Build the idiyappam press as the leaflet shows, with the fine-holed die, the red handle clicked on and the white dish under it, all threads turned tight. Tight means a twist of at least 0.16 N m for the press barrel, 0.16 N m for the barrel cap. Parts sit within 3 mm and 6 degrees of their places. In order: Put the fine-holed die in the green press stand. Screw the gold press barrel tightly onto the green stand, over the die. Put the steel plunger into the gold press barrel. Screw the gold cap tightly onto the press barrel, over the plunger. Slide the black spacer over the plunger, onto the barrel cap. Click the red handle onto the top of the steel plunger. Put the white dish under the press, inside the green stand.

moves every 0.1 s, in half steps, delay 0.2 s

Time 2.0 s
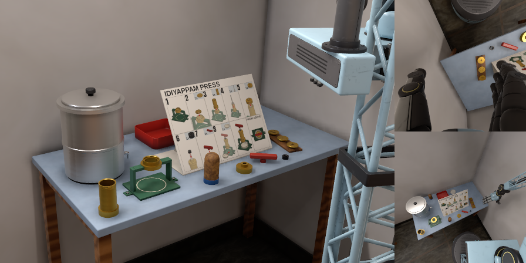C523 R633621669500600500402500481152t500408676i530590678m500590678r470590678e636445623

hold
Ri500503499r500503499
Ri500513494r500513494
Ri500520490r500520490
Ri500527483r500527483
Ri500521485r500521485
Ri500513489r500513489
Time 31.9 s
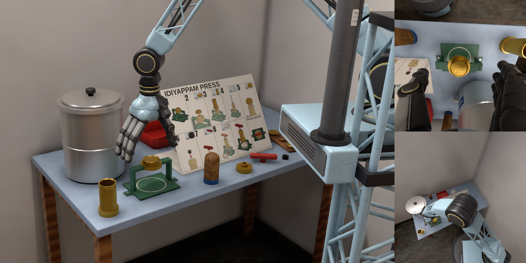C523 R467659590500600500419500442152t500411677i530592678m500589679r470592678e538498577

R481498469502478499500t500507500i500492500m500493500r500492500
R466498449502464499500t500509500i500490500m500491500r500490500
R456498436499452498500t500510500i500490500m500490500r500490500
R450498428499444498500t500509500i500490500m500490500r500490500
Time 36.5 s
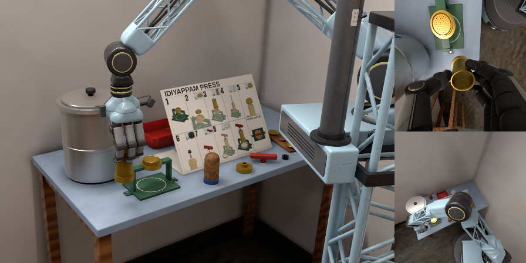C523 R452651567500600500554500416043t500471675i530519675m500537679r470521676e535506584

R551482576500444500500
R544496564500452500500
R533504549500464500500
R523506534497474499500t500518495i500498499m500475493
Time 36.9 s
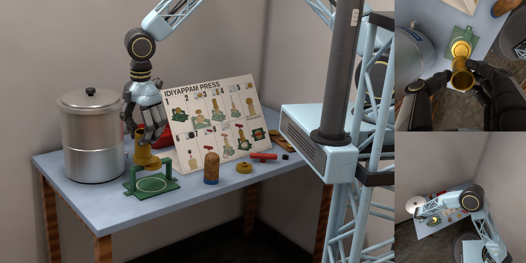C523 R463645584500600500585500447043t500471675i530519675m500537679r470521676e549501597

R512504519497486499500
hold
hold
R501496497
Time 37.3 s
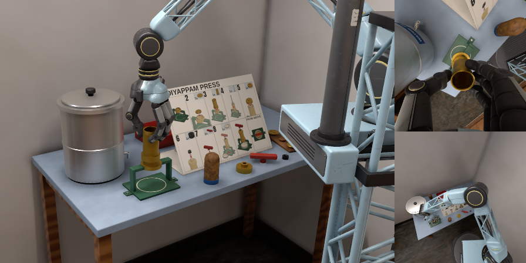C523 R467647591500600499593499462043t500471675i530518675m500537679r470521676e555503604

Rt500517495i500499500
hold
R501498502502500499500
R502502504t500516495i500501500m500476494r500497499
R502504504501500502500t500515495
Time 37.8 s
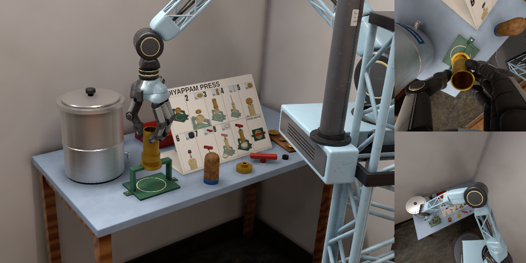C523 R467647590500600499592499462043t500470675i530518675m500537679r470521676e555503604

R502506504501500502500r500498499
R503506501
R499506498i500499500
R500504500
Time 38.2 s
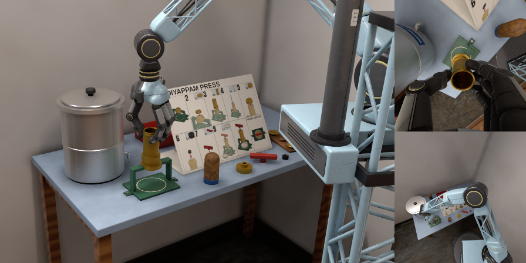C523 R467648591500600500593500462043t500470675i530519675m500537679r470521676e554503604

R503504501
R503506501t500518495i500499500m500475494r500497500
R500496500
hold
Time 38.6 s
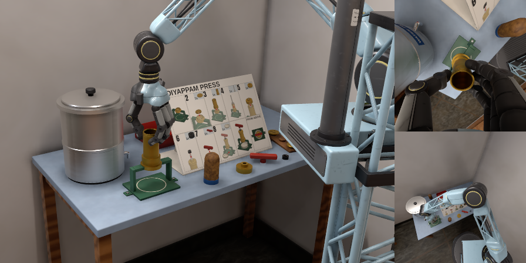C523 R467649591500600500593500462043t500470675i530519675m500536679r470521675e554504604

hold
R502498499
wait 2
R503498501500516500500t500516495m500480495
R503498501500534500500t500514495i500501500m500481495r500498499
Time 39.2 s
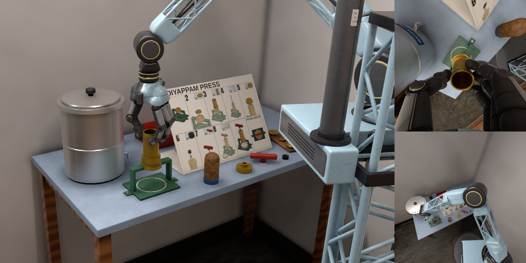C523 R467649591500600500593500462043t500470676i530518675m500536679r470520676e554504604

R503498501501550502500t500514496m500480495r500499499
R503498501501564502500t500513496m500479494
R503498501500574500500i500501501m500478495
R503498501502580499500r500499500
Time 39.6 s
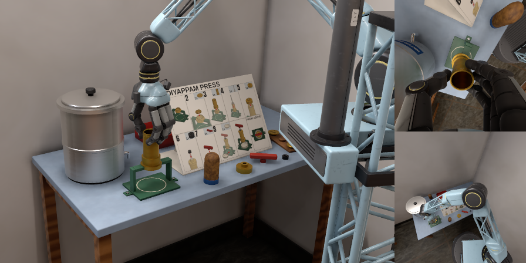C523 R467649591500600500578500438043t500470676i530519675m500536679r470521676e553502601

R503498501502582499500m500478494
R500498500500582500500
R500498500501582502500
R500498500503580501500
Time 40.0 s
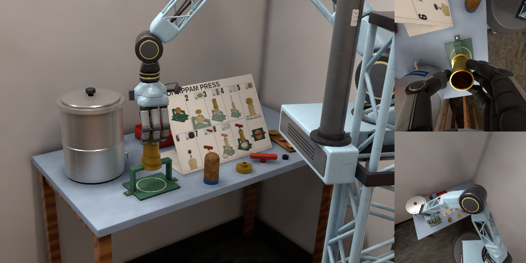C523 R468649591501600500537500407043t500469676i530520676m500536679r470521676e550498594

R500498500502580499500m500479495
R500498500500582500500
R498498501501582502500
R498496501503582501500
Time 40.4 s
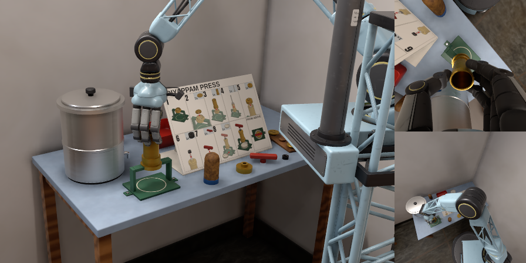C523 R468649591501600500470500405043t500469676i530520676m500536679r470521676e547495586

R498496501502582499500
R498498501500582500500e481492456
R496496502501580502500
R496496502503580501500
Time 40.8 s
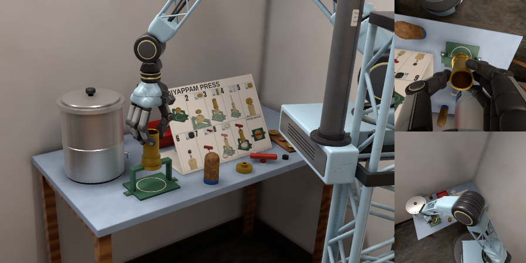C523 R469649591501600499421500439043t500469676i530520676m500535679r470520676e544493579

R496496502502582499500
R496496502502582499500
R497496503500582500500
R499496503500582500500
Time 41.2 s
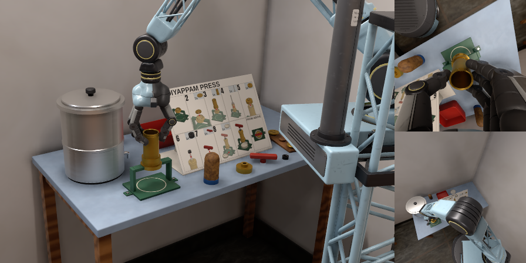C523 R469649590500600499400500496043t500468676i530520676m500534679r470520676e541492570

R499496503502582499500
R497496503502582499500
R497496503503582501500
R499496503501580502500
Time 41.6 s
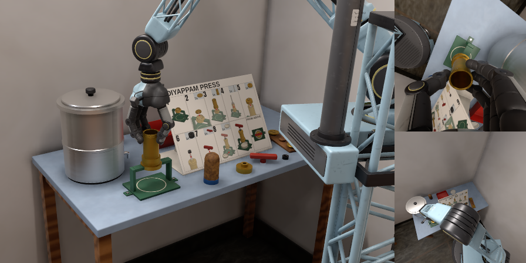C523 R468649590500600499416501554043t500467676i530520676m500534679r470520676e538492562

R499496503500580500500
R499496503500582500500
R499496503502582499500
R499496503502582499500e480510452
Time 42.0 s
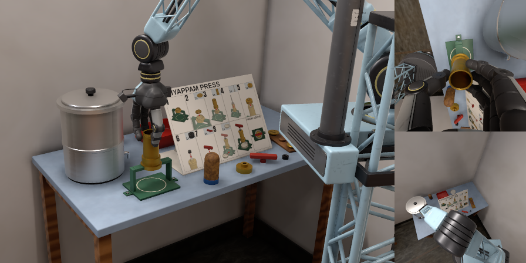C523 R468649590500600499454501589043t500467676i530520676m500534679r470520676e535492554

R497496503500582500500
R497496503500582500500
R497496503500580500500
R497496503502580499500
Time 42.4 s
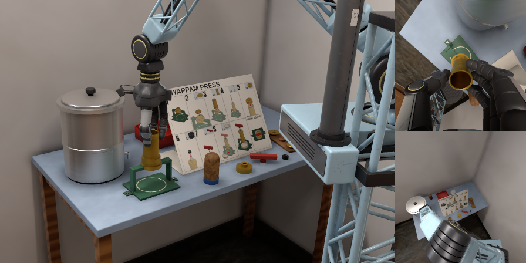C523 R468650590500600499522501598043t500467676i530520676m500534679r470520676e531494545

R497496503503582501500
R497496503503582501500
R497496503500582500500
R497494503500582500500e482520458
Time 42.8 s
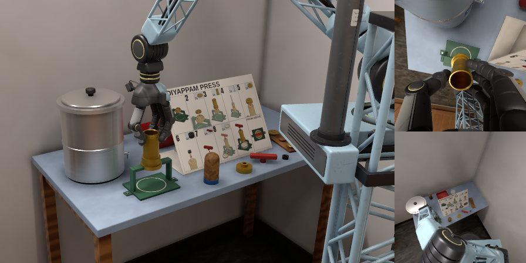C523 R468650590500600500574500567043t500468676i530520676m500534679r470520676e528496537

R497494503500580500500
R499496503501580502500t500513497
R500494504501574502500t500512497i500501500m500482495
R499494503500564500500t500511497m500483495
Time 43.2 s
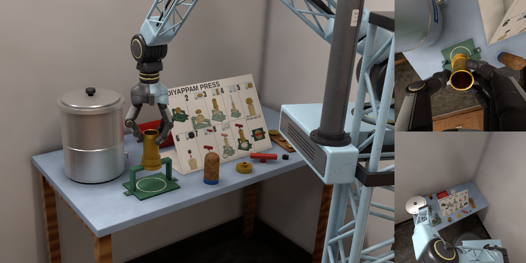C523 R467650590500600500599500513043t500469676i530520676m500535679r470521676e525501528

R499496503500538500500r500499500
R499494503500514500500t500510497i500501500m500482495
Rt500509497m500480495
hold
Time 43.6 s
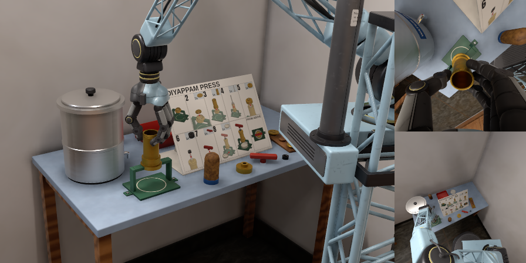C523 R467650591500600500597500475044t500469676i530521676m500536679r470521677e522504523

R500498500500500500500m500481495
hold
R500496500
hold
R500498500500500500500m500480495
